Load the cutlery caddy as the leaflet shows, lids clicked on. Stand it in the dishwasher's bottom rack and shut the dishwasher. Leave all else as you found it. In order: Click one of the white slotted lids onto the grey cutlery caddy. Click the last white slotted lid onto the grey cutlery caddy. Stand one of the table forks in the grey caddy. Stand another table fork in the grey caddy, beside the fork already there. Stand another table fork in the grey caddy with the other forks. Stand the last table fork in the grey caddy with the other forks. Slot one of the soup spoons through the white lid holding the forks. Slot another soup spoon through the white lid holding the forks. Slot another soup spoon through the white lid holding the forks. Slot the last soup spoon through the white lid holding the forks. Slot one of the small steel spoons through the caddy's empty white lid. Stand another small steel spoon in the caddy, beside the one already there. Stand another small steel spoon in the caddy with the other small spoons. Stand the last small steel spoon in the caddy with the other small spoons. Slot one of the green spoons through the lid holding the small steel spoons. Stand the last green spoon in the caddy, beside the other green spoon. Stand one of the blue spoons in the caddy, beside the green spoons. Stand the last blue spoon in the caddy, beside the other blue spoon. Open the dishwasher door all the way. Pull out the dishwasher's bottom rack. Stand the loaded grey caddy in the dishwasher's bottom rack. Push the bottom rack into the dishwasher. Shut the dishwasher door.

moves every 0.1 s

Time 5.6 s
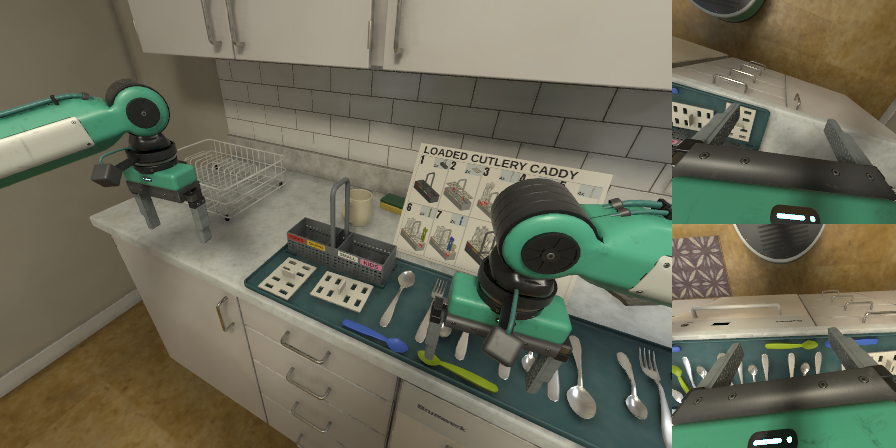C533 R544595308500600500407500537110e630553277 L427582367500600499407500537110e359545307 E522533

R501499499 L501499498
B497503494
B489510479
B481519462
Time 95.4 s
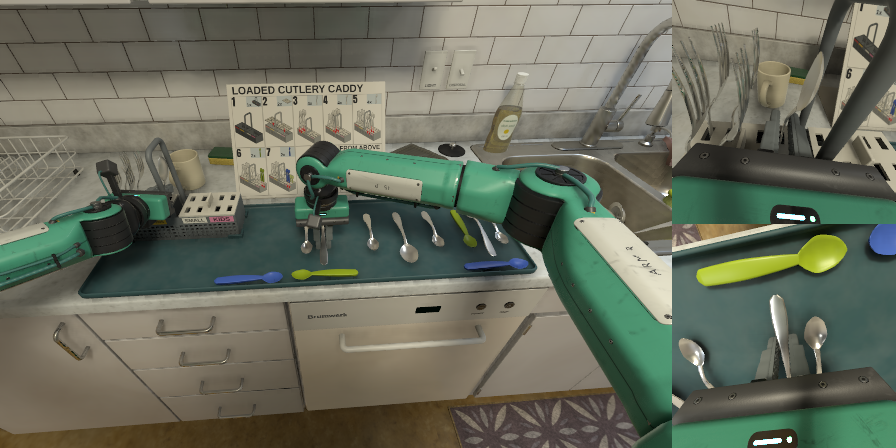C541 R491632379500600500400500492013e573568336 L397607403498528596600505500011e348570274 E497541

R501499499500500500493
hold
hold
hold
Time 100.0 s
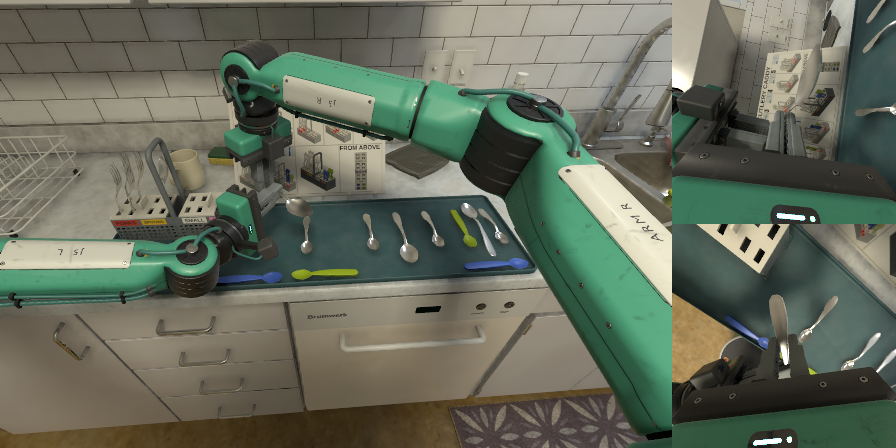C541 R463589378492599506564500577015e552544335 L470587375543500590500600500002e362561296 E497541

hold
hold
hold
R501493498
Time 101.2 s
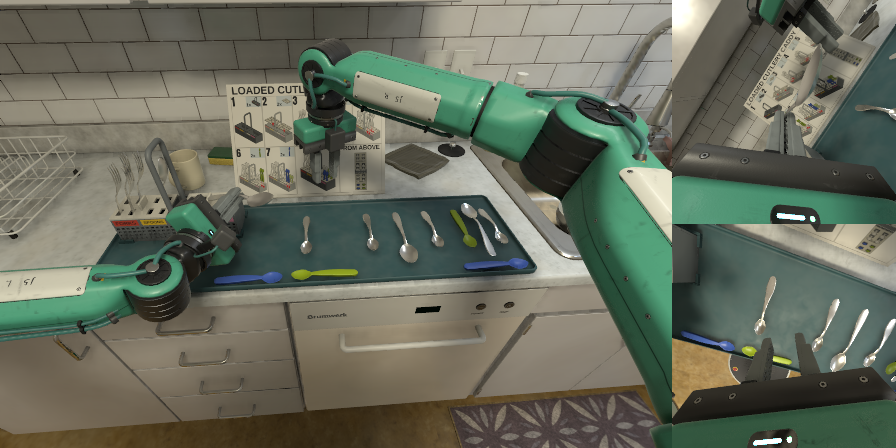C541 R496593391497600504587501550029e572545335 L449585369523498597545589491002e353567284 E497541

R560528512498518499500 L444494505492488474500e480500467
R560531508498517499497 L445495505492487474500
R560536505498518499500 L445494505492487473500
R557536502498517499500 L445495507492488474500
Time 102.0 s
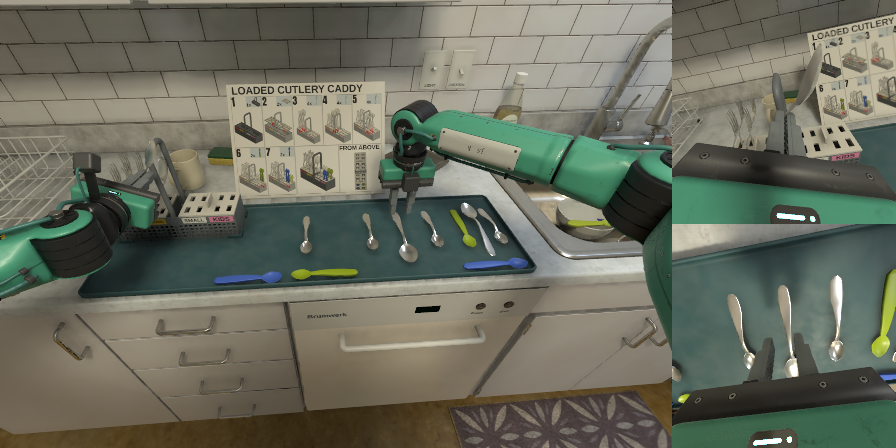C541 R537619395500600500600500508026e602558328 L404583381492516599595532502002e341565262 E497541

R507504499 L466500541494491482500e506496517
L472501543495493485500e509496523
L481503540497495490500
L488507531498497495500
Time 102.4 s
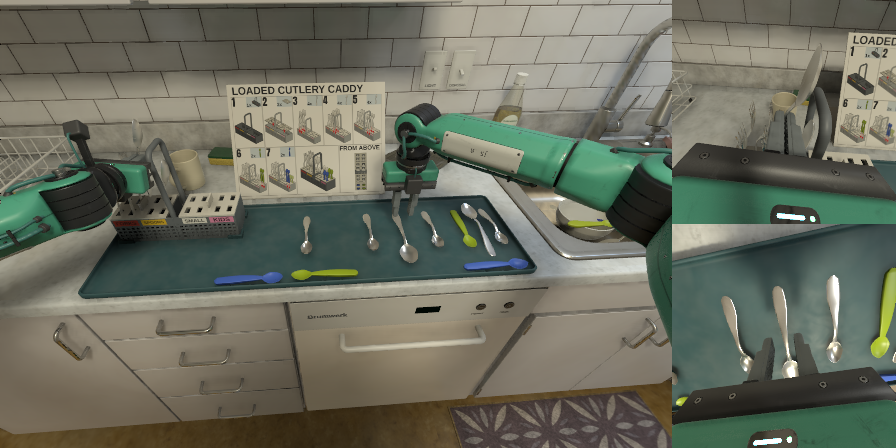C541 R538620394500600500600500507026e603559327 L393585398487524596599513510002e345565269 E497541

L493510519
L496514509500500500500
L498515502
L500512499
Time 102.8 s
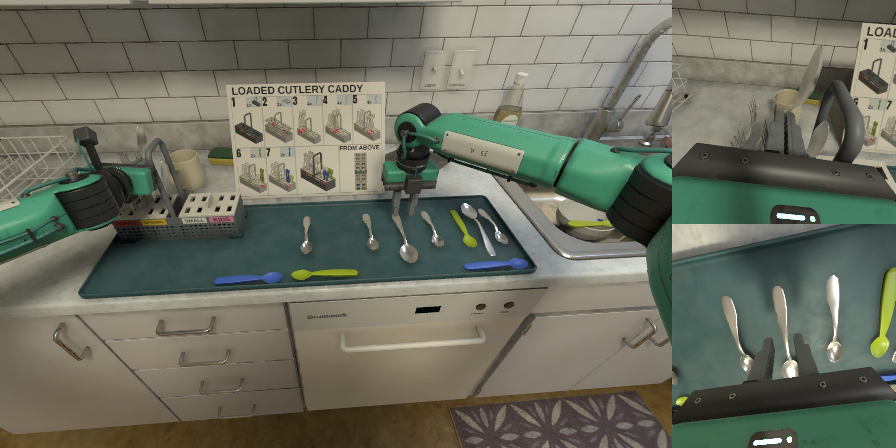C541 R538620394500600500600500508026e603559327 L391591402487524596599512510002e346567273 E497541

L501509498
L501505499
hold
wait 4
R500499499
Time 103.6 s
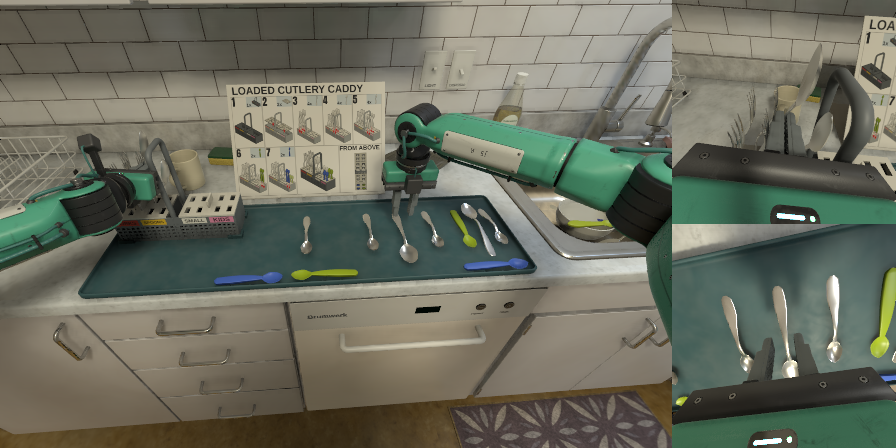C541 R538620394500600500600500508026e603559327 L391593402487524596599513510002e346568273 E497541

hold
R500499499
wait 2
R501503500 L501503499
R501508501 L500509499
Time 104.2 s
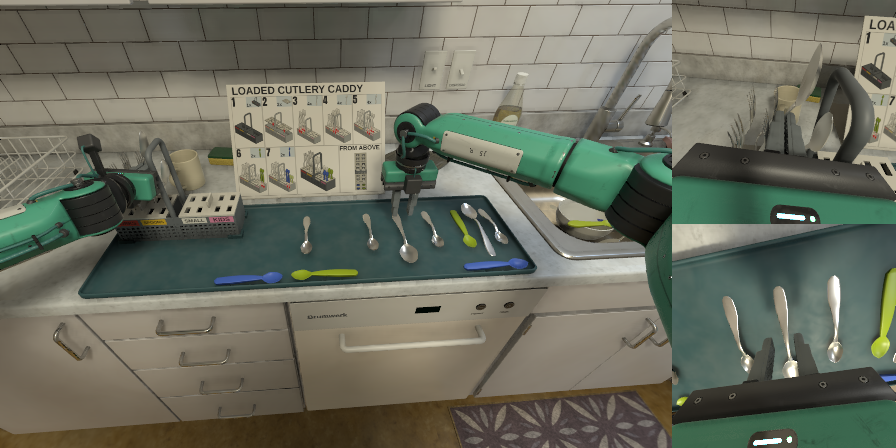C541 R538620395500600500600500508026e603559328 L391594402487524596599513510002e346568273 E497541

R500514502 L499515499500500499500
R500518502 L499520499500500498500
R500519501 L499522499499500498500
R501518500 L500522499498500498500
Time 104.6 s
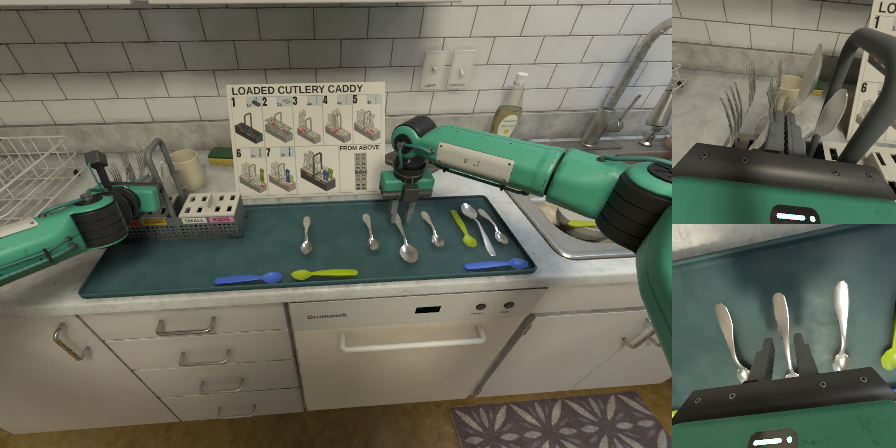C541 R537627396500600500600500508026e601563328 L390602402487525596599511510002e347572273 E497541

R501514499 L501516499498500498500
R501509499 L501510499
L500504498
L500501498
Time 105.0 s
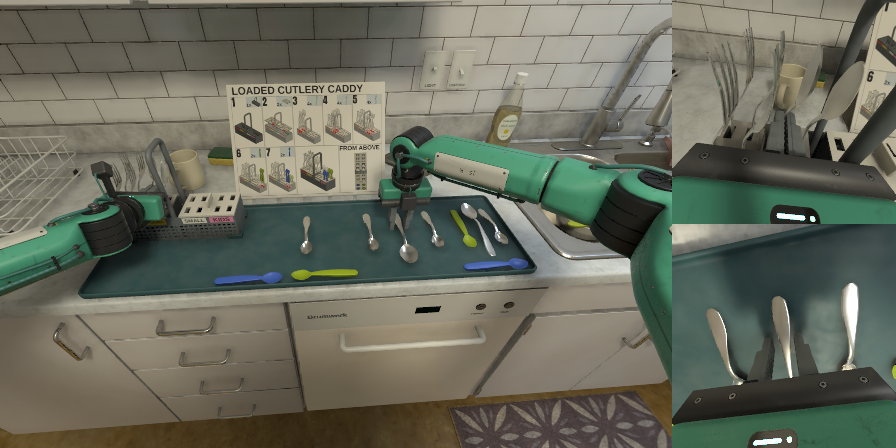C541 R537632396500600500600500508026e601565328 L390608402488527595599509510002e347574273 E497541

hold
R501499499500500500491
hold
hold
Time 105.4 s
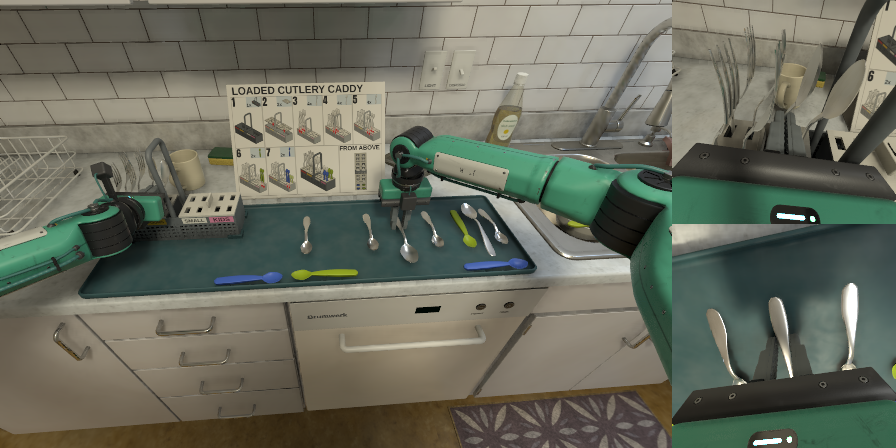C541 R537632396500600500600500508017e601565328 L390608402488527595599509510002e347574273 E497541

hold
R501499498501500500496 L501498499500500500512
L502498499
R501499499500500500494 L503498499
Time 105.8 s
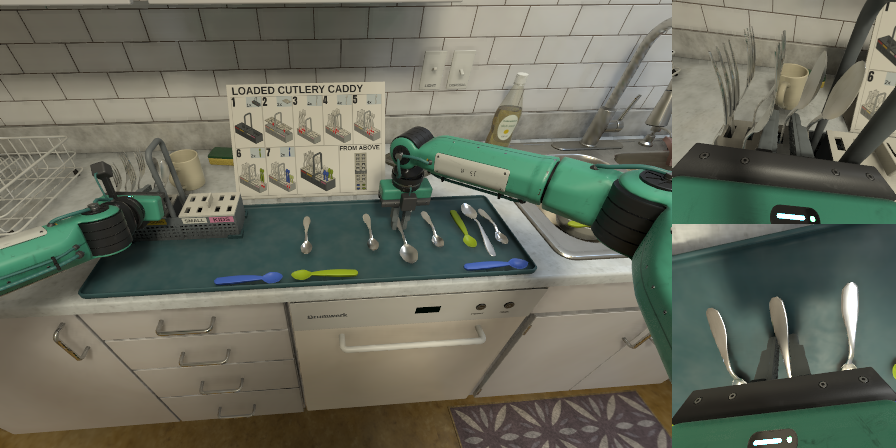C541 R538632396500600501600500508014e601565328 L390608402488527595599509510014e347574273 E497541

L503498499
L503498499
R501499499500500500504
L502499499
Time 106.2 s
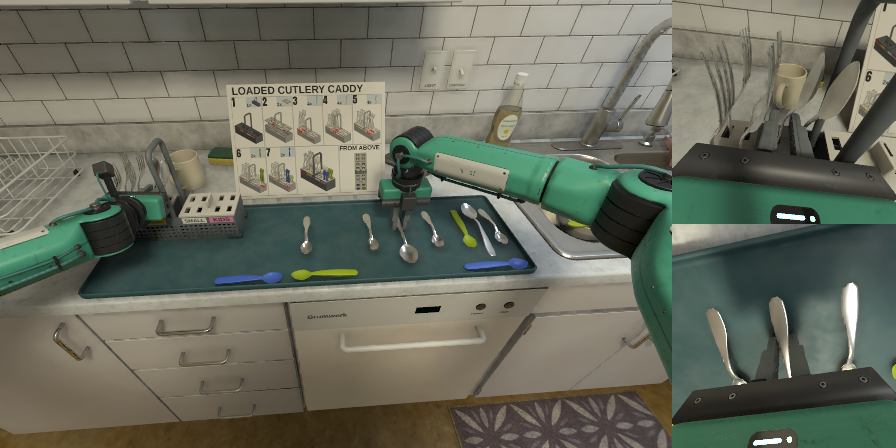C541 R537632396500600500600500508013e601565328 L391607402488527595599509510014e347574273 E497541

R501499499500500500490
hold
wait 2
R501493499 L501497494
R500485498 L502494486
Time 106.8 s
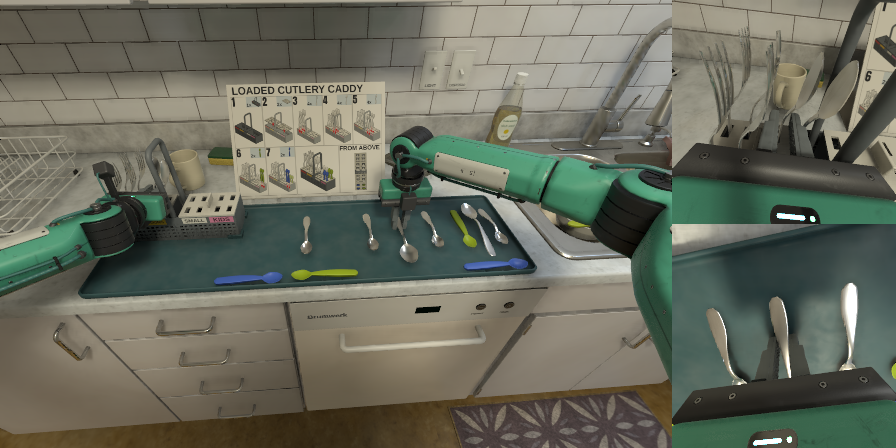C541 R537632396500600500600500508013e601564328 L391607402488527595599509510014e347574273 E497541

R495475497500498500500 L504488471
R487467495501496500500 L506484458
R473463492501492500500 L510482451501501502500
R461461489501489500500e476479509 L515482452502503505500
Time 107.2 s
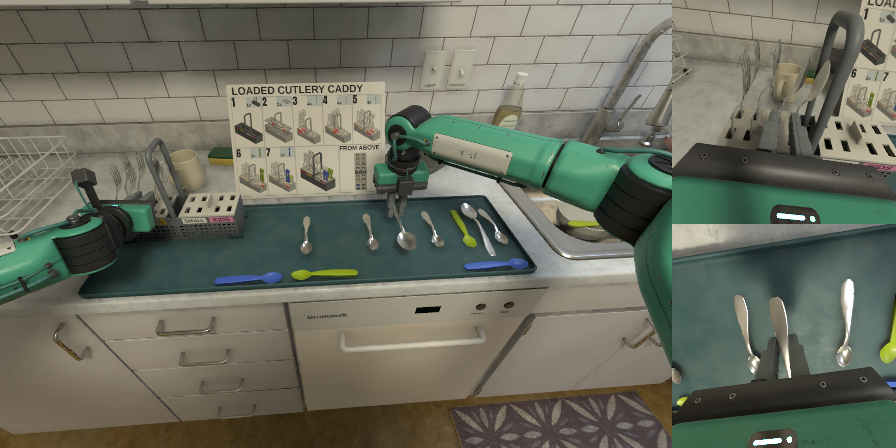C541 R531619394500600501599500514013e599559329 L394602386488527596599510510014e342571263 E497541

R453461488501486500500 L524484463504506512500e495493487
R452461488502486501500 L532487475506508518503
R451463488502486501500 L540488484508510523500
R451467487502485501500 L544491488509512526500
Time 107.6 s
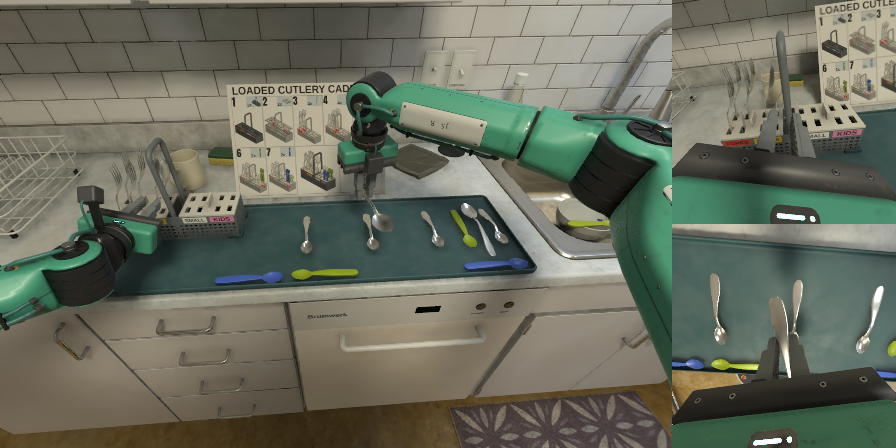C541 R511602390499600504594500534013e587549333 L407596374494517598594533500017e341569260 E497541

R448472486502484501500 L545490489509512527500
R445477486502484502500 L545490489509512527504
R443483485502483502500 L545490489509512526500
R443487485502483501500 L545492489509513526500
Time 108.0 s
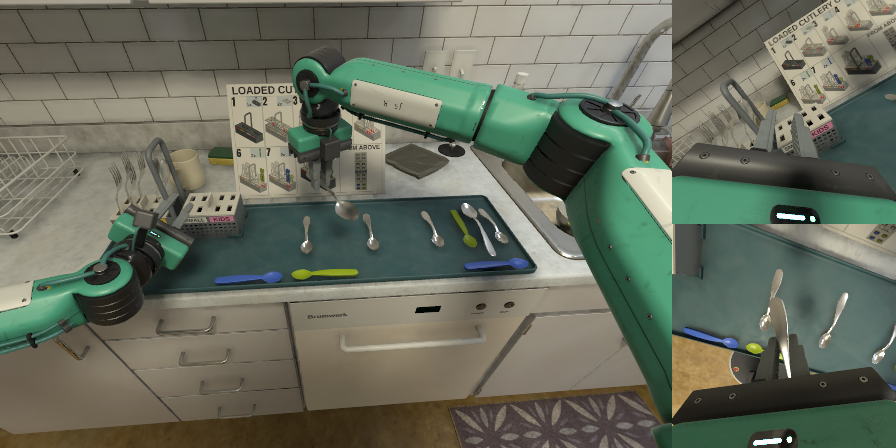C541 R487592384496600506583500555013e570545335 L425592370507504600573568492021e344571267 E497541

R444491485502484501500 L546492488509513526500e510497521
R448493486502485502500 L545492488509512526503
R462495489501488502500 L546491488509512527500
R478497493501493501500 L546492489509512526500
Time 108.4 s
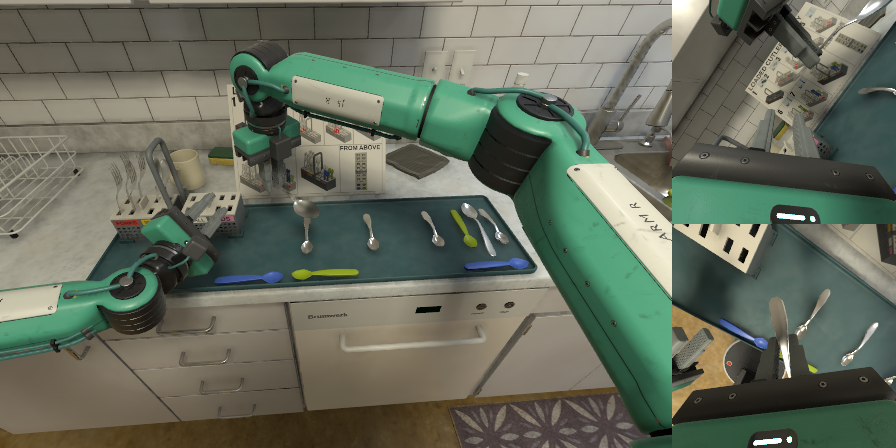C541 R466590379493600507569500572013e554543335 L445589366525498597539591491024e349570276 E497541

R491498497 L545494490508512525500
L542494493508511523500
L535495500506509518500
R501499498 L529497509504506513497
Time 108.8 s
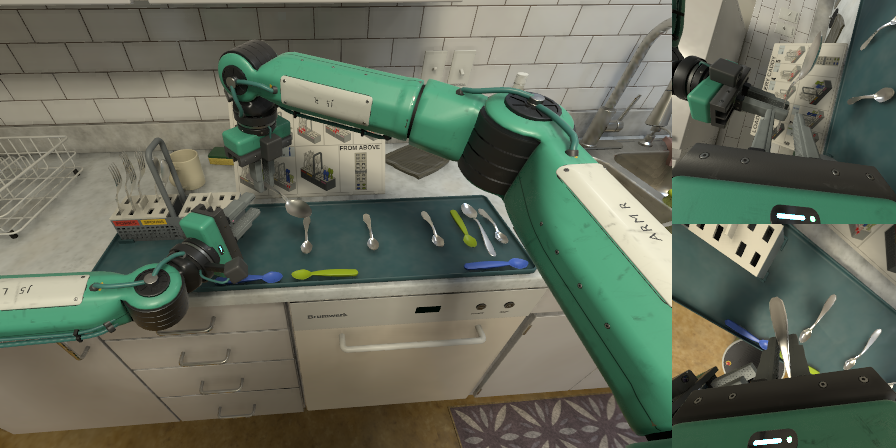C541 R463589378493599507568500574013e551543335 L462587364541499591507600498024e354566285 E497541

L523498517502503507500e517492524
R501499498500499500500 L518498522501502503500e517487523
L513499520
L509499515
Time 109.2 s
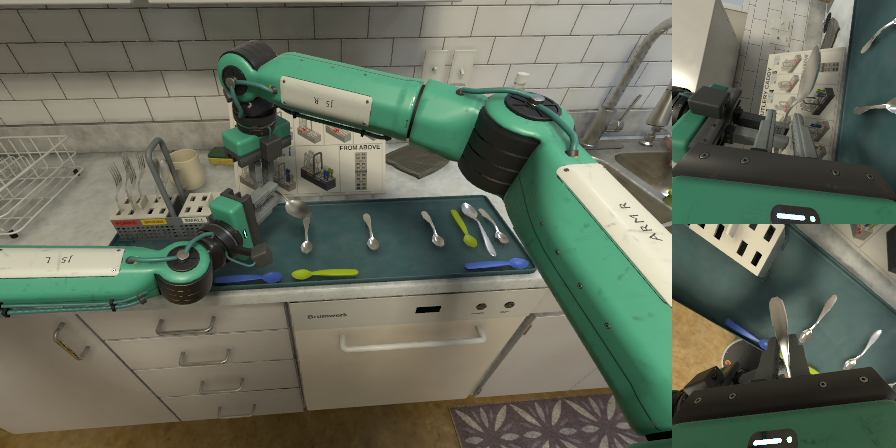C541 R463589378493599507567500574013e551543335 L469587373544500590500600500021e360562294 E497541

R501498499 L505499507
hold
hold
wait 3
R502499499
